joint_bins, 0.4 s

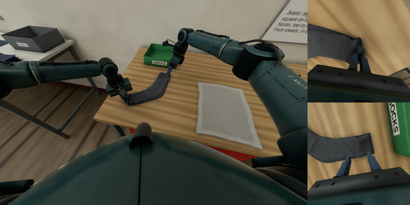R joints 87 20 -93 47 101 -73 -43, 647 -150 888, 11 25 -96, 92 -38 1, 48. L joints 89 34 -105 95 90 -67 -105, 483 115 835, 4 -13 -99, -25 96 -14, 8. Torso joints 354. Base. Head -5 52. Camera 103 -7 1275, 61 -5 -79, -9 -100 0

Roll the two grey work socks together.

127 128 128 127 128 129 127 112 127 126 127 125 129 133 127 15 131 128 128 128 128 128
